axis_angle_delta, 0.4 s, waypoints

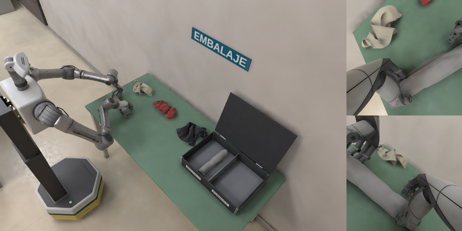R 648 -116 30, 15 -1 -99, 99 -8 15, 58, tips 13 14 134, 25 88 135, 6 88 135, -11 88 131. L 671 75 35, -55 4 -84, -83 6 55, 33, tips 14 -23 134, 24 -72 136, 6 -72 136, -12 -65 132. Base. Camera -89 -1423 1603, 47 47 -75, 73 -69 2

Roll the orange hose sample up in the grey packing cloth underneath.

right position: 0.1 0.0 -0.2; rotation: -0.10 -0.99 0.01 4.0; gripper: 5.7; thumb: 0.0 0.1 0.0; index: 0.0 0.0 0.1; middle: 0.0 -0.1 0.1; ring: 0.0 0.0 0.0
left position: 0.2 0.0 0.0; rotation: 0.06 0.99 -0.09 4.6; gripper: 1.8; thumb: 0.3 -2.6 -0.7; index: -0.1 1.6 -0.5; middle: 0.0 1.0 -0.3; ring: 0.0 0.1 0.0
base: 0.0 0.0 0.0
